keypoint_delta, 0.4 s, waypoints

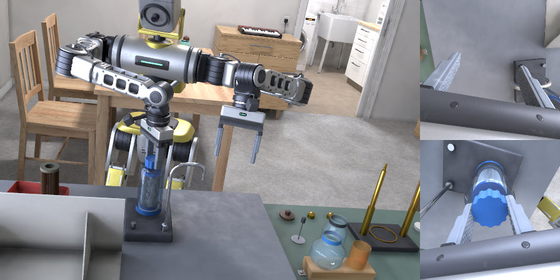R -83 594 1163, 0 100 0, -58 0 82, 45. L 133 477 1026, -6 94 -33, -99 -1 16, 83. Base. Camera 796, 6 40 92, 99 -14 0

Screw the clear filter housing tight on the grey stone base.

R500500500447500501550500501 L500500500 B500500500
